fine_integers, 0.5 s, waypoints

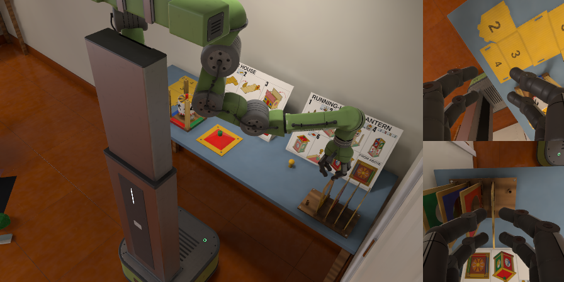R 305 -579 230, 0 -5 -100, 2 100 -5, 14, tips 18 -15 146, 18 15 147, -18 15 146, -18 -15 146. L 338 503 282, 0 0 -100, 84 -55 0, 39, tips 18 28 146, 18 -27 147, -18 -27 147, -18 27 147. Base. Camera -667 -729 1160, 59 44 -68, 62 -78 4
30523,-57930,22984,-356,-31377,709,1377,1824,-1513,14650,1842,1463,14653,-1842,1476,14624,-1842,-1491,14626,33819,50267,28230,-27615,-14934,51,3895,1842,2755,14628,1842,-2741,14673,-1842,-2741,14673,-1842,2744,14672,0,0,0

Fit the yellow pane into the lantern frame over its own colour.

30572,-58157,19572,-360,-31410,671,1395,1824,-1357,14647,1842,1329,14658,-1842,1392,14630,-1842,-1403,14628,33704,50354,28219,-27631,-14952,30,3911,1842,2776,14633,1842,-2772,14680,-1842,-2773,14680,-1842,2775,14679,2,-1,0
